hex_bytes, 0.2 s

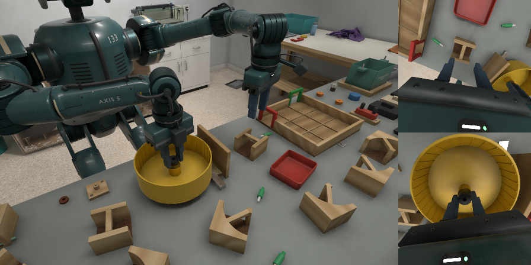R -75 399 425, 0 100 -1, 75 1 66, 28. L 156 318 536, 0 100 0, -67 0 -74, 46. Base. Camera 477, -1 59 81, 100 2 0

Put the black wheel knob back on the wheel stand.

7F37FE8027EC806D15D4F80080080080080080094A800800800
